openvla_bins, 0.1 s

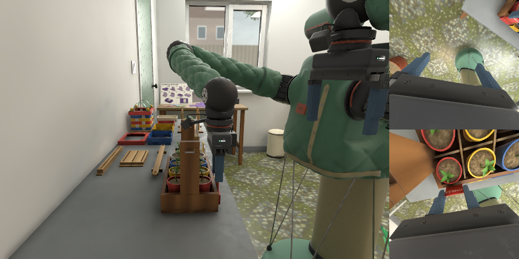R 61 117 622, 0 97 24, -5 -24 97, 43. L 263 -17 426, 0 97 23, -30 -22 93, 110. Base. Camera 351, 1 -97 -23

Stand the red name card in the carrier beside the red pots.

129 133 129 128 128 128 76 128 128 128 128 128 128 255 128 128 128
